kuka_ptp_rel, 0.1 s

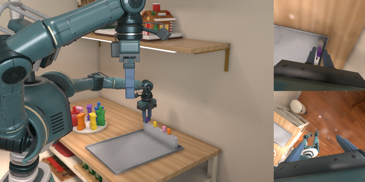R joints -16 145 43 78 -39 110 -153, 388 -283 540, 0 0 -100, 0 -100 0, 110. L joints 73 67 -81 52 -91 80 109, 466 604 88, 1 0 -100, 83 56 1, 24. Torso joints 469. Base. Camera 402 -987 737, 0 96 -28, 100 -1 -1

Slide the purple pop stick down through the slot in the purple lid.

L: GRIP(0.0)
